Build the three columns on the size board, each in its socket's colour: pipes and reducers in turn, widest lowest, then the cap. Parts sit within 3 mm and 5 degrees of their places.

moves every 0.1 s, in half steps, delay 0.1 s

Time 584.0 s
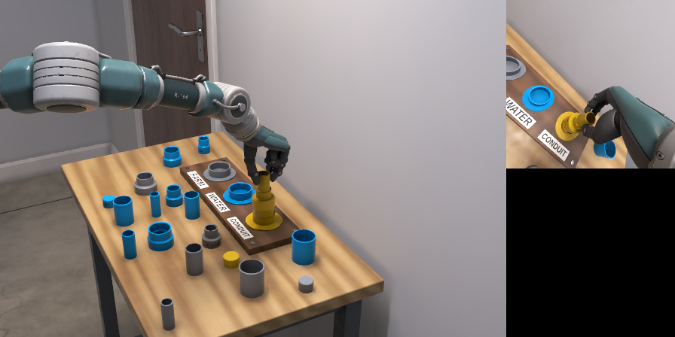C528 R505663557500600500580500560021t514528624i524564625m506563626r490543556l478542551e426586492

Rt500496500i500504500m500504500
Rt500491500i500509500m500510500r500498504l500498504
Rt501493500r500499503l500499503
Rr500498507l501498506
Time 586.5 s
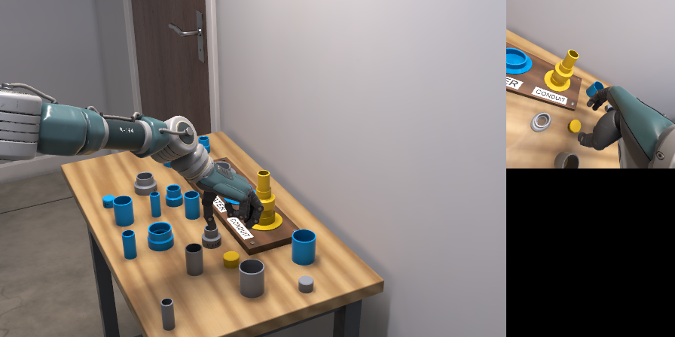C528 R487673525500600500599500515055t515512624i524582625m506582626r490540566l479539559e410592465

R495506496
hold
hold
hold
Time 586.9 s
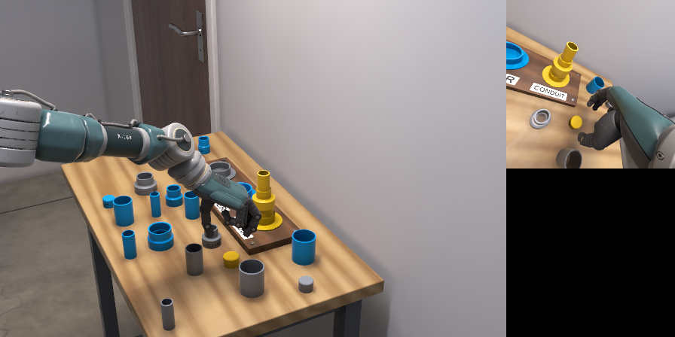C528 R487675523500600500599500513055t515512624i524582625m506582626r490540566l479539559e409594464

hold
R497498499
R499498498500502500500
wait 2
R499518503t500502500i500499500m500498500e506512503
R502538503t500508500i500493500m500493500e514524508
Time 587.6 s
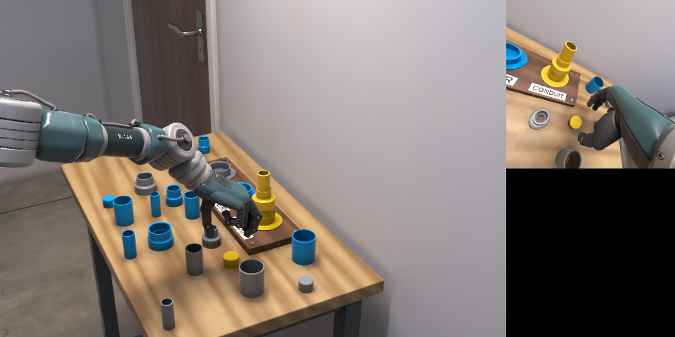C528 R487675523500600500599500512055t515512624i524582625m506582626r490540566l479539559e409594464

R501556502t500513500i500488500m500488500e518526513
R500558500t500512500i500488500m500487500
R497552499t500507500m500492500
R496540500t501506498m500496498l500500499
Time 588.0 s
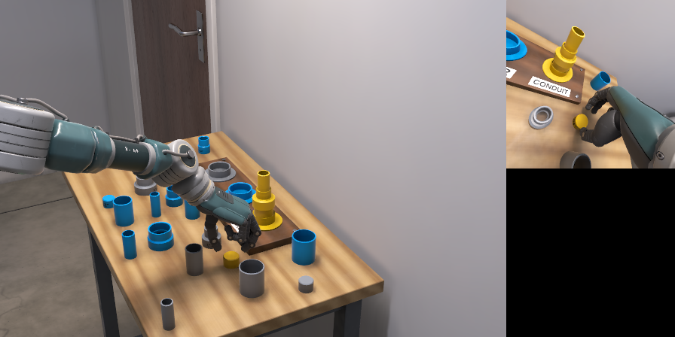C528 R488686524500600500599500513033t515523624i524571625m506571626r490540566l479539559e413598467

R496520500t500499500i500498500m500497500l499500500
Rt500504499i499497499m500497499
Rt501516497i499491498m500492498r500500498l500500498
Rt503528491i498487496m500488495r500500497
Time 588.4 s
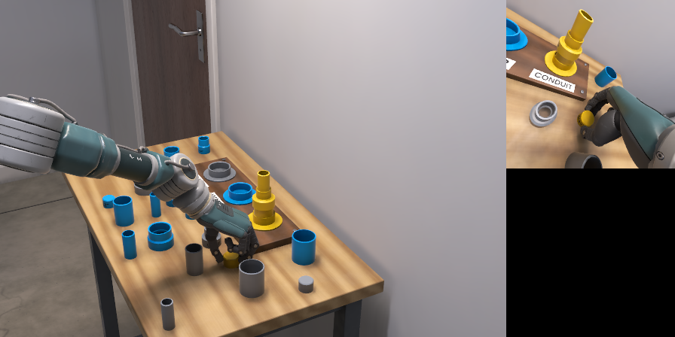C528 R488691524500600500599500513028t515524624i524568625m506567625r490540566l478539559e415598469

Rt503529490i498486496m500488495l501501497
Rt503526491i498485496m500488496r500500497l501501497
Rt501518494i498489497m500491497r500500497
Rt501514496i499491498m500493498l500501498
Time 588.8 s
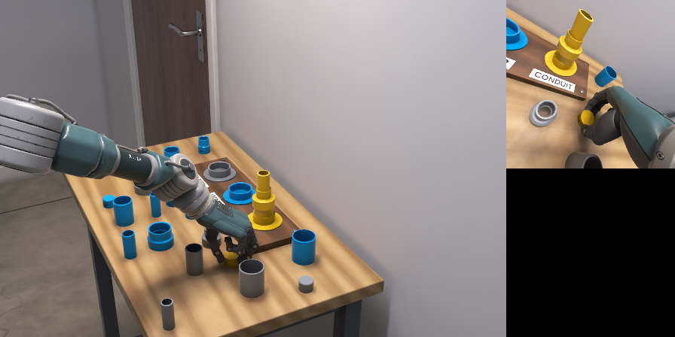C528 R488691524500600500599500513024t515528624i524568625m506565625r490540562l479540556e415598469

R498496501t501512497i499493498m500494498r500500497l500500498
R498472501t501511497m500495498l500500498
R500442504t501511498r500501497l500501498
R505412518500494500500i499493499m500495499l500501498
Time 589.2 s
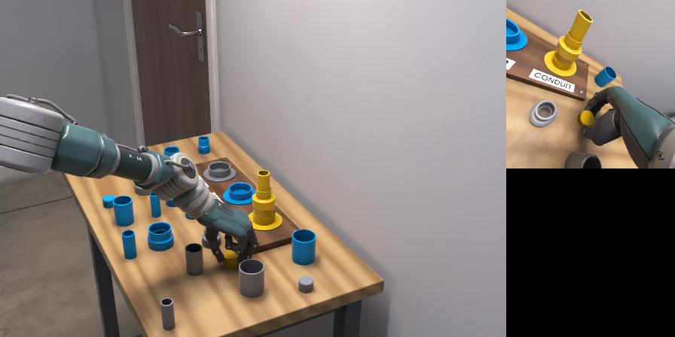C528 R488689524500600500599500513025t515527624i524568625m506566625r491540559l479540553e414598468

R510400531500488500500
R520398544499482498500t501512497r499501499l500501499
R524404551500480500500
R531412560500476500500t501510497i499494498m500496498r499501499
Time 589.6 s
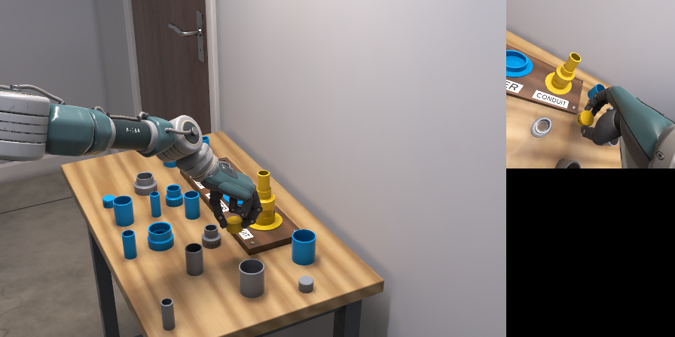C528 R491670529501600500598499520025t515526624i524568626m506566626r490541557l478542551e412592468

R535422567500476500500t501508498r500501499
R539440579500476500500i499495499m500497499
R540458585500478500500t501510498i499494499m500497499
R534476575500480500500t501512497m500496499
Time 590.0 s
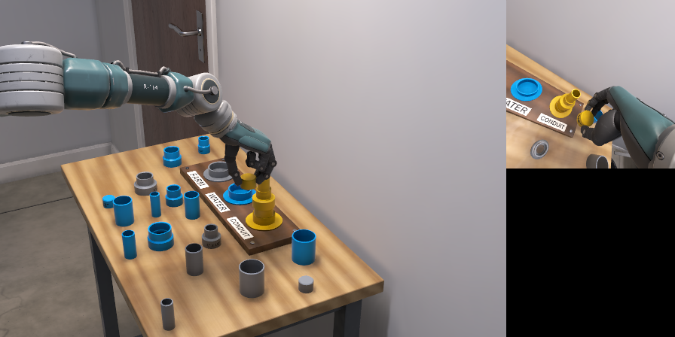C528 R498654543500600500593500536025t515526624i524567625m506565625r490542556l478542551e418580480

R526490554502486499500t501512497i499492498
R513496527t502512497
R503498510501498497500t502510498i498493498m500497499
hold
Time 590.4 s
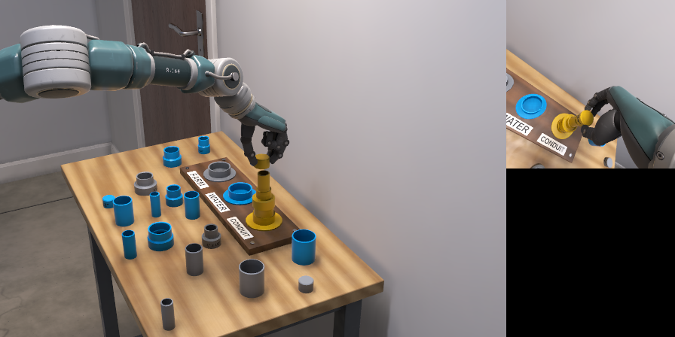C528 R504652556500600500589500546025t515527624i525568626m506565625r490543556l478542551e423579491

Rt501509498
hold
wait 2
R494500501
hold
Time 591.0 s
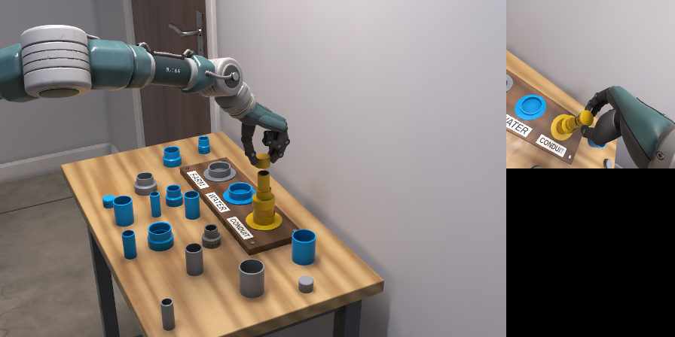C528 R504652556501600500589499546025t515526624i523568625m506565625r490543556l478542551e423579491

R496498500
hold
hold
R500508500
R503516501
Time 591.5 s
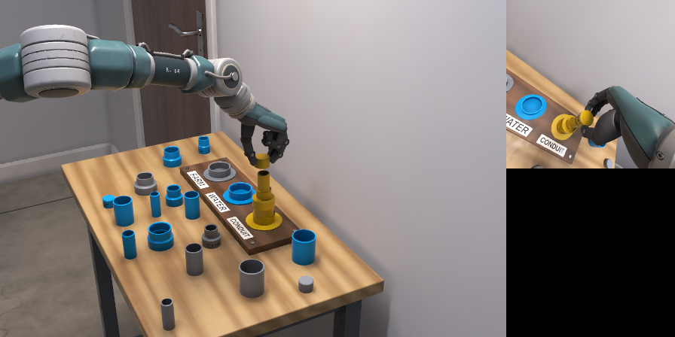C528 R504652556501600500589499546025t515526624i523568625m506565625r490543556l478542551e423579491

R501518502
R499514503
R496512500
R496512500
